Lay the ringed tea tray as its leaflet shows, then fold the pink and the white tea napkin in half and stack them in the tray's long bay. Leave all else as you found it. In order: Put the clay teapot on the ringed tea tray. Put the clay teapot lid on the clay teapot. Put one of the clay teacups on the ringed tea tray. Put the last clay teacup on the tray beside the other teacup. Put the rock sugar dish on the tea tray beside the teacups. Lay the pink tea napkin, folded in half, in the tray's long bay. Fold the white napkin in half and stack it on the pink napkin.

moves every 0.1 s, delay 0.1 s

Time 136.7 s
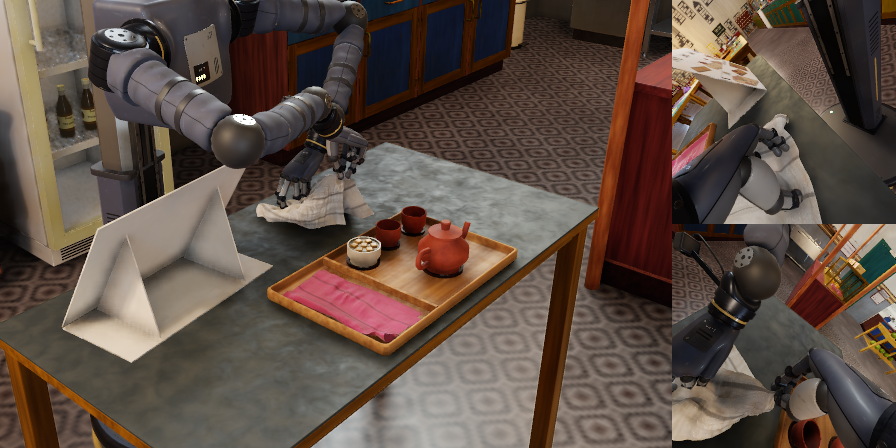C527 R506691684500600500570500572000t516541623i526550626m506553623r490543556l478542551e458635593 L477722710500600500569501573056t515489624i524418625m507418625r490460566l479461560e511630790

Lm500499500
hold
Lt500495500i500504500m500504500
Li500505500m500505500
hold
Lt500495500i500505500m500505500
Lm500505500
Lm500505500
Lt500499500i499500500m500505500
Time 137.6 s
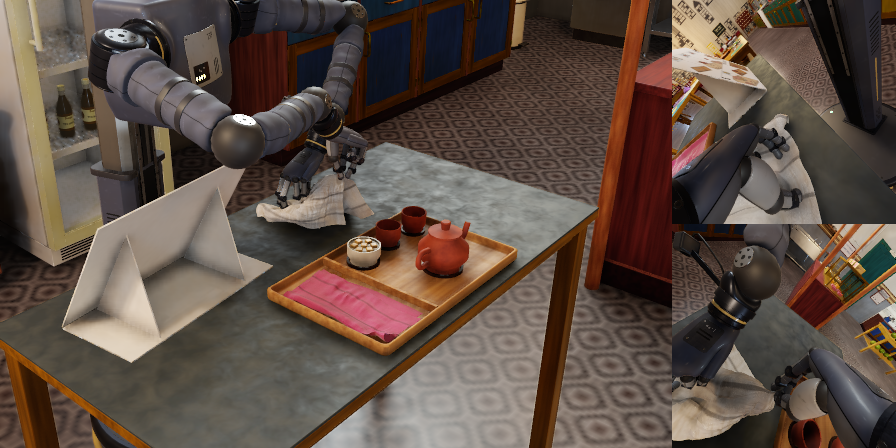C527 R506691684500600500570500572000t516541623i526550626m506553623r490543556l478542551e458635593 L477722710500600500568501573052t515489625i524419626m507425625r490460566l479461560e511630790

Lm500505500
Lm500505500
L501503501m500505500
Lt500496500i500502500m500502500
Lt501489499i500505499m499505498r500500498l500500498
Lt501482498i500508499m499508497r500500497
Lt501480497i499509499m499509497l501500497
Lt501481497i499509499m500507498r500500497
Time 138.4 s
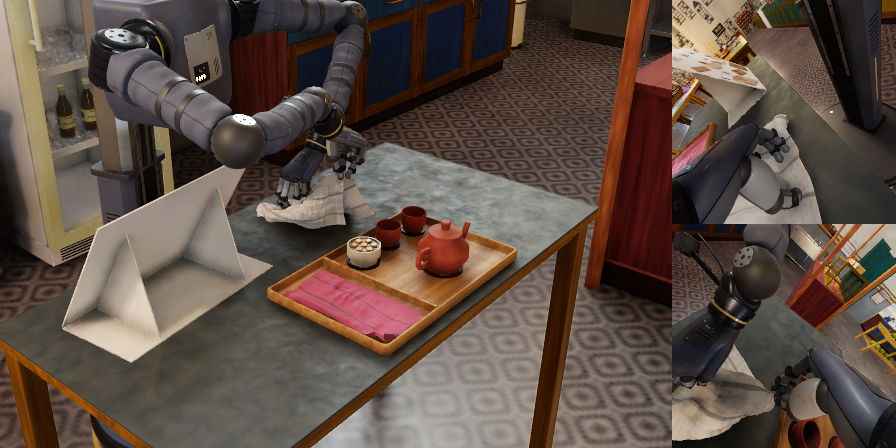C527 R506691685500600500570500572000t516541623i526550626m506553623r490543556l478542551e458635593 L477722710500600500569500573040t515483624i524423625m506433623r490460564l478461558e511630790

Lt501487498i499510499m500506500r500500497l501499497
Lt501492499i500510499m500506500
Li500510499m500505500r500500497l500500498
Lt500495499i500510499m500505499r500500497l500500498
Lt500495499i499509499m500505499l500500498
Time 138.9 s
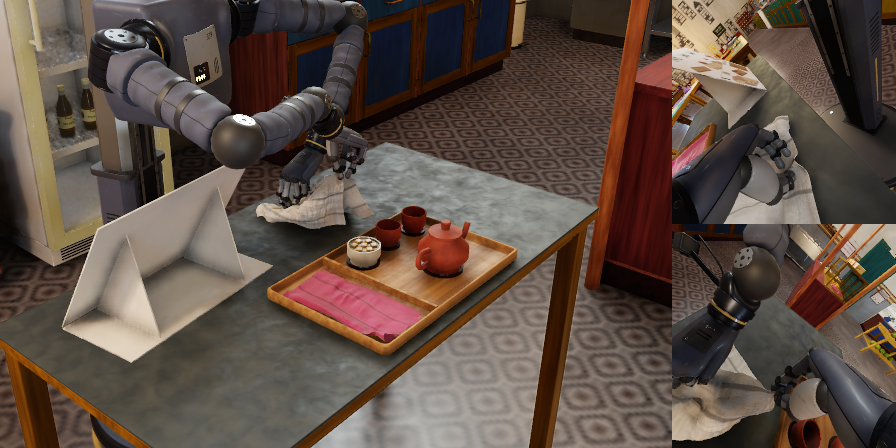C527 R506691684500600500570500572000t516541623i526550626m506553623r490543556l478542551e458635593 L477722710499600499569501573013t517464621i523431624m506442622r490460560l479460555e511630789

Lt500495499i499509499m500505500r500499497l500499498
Lt500496499i499508499m500504500l500499498
Lt500496499i500507499m500504500
Lt500496499i500507498m500504499r499499499l500499499
Lt500496499m500504499l500499499
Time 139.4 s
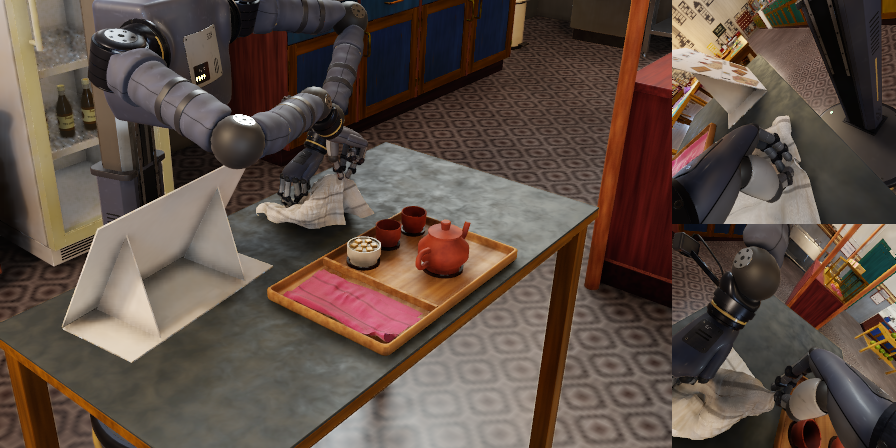C527 R506691684500600500570500572000t516541623i526550626m506553623r490543556l478542551e458635593 L477722710499600499569501573001t517459620i523438624m506448623r490459557l478459552e511630789

Lt500496499i499506499m500504499r499499499
Lt500495499m500505499r500499499
hold
Lt500494498i500505499m499506498
Lt500493498i500506499r500499500
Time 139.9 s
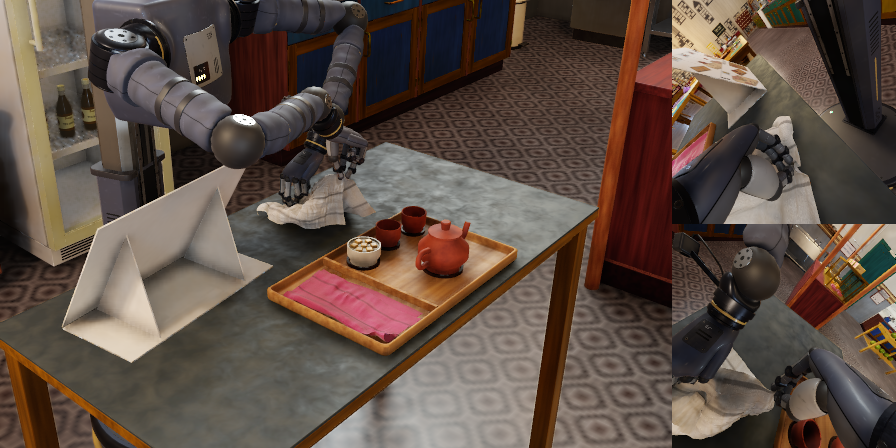C527 R506691684501600500570500572000t516541623i526550626m506553623r490543556l478542551e458635593 L477722710500600500569501573000t517458621i523442624m506449624r490458556l478458551e511630789

L502501501m499507497
L501500501t500493498
L501496501t500492497i499506498
L501491501m500506497
L500485500
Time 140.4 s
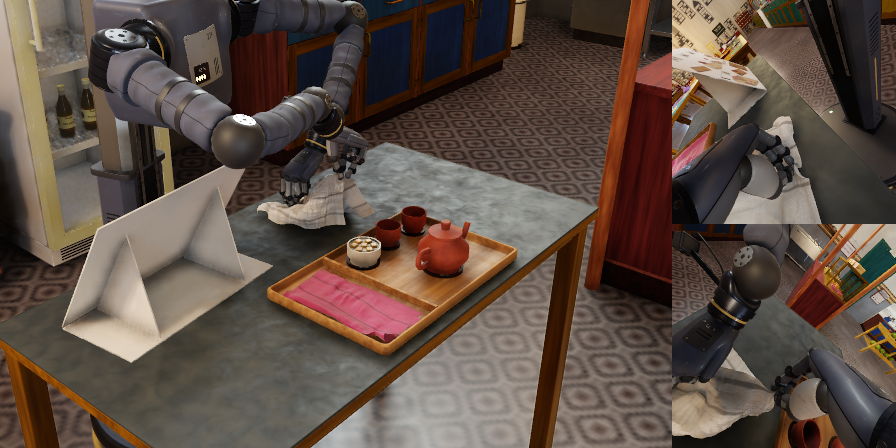C527 R506691684500600500570500572000t516541623i526550626m506553623r490543556l478542551e458635593 L477721710500600500569500573000t517458622i523444624m505451624r490457556l478458551e511629790

L500481500m500506497
L500481500
L500485500
L499492499
L500497500m500507497
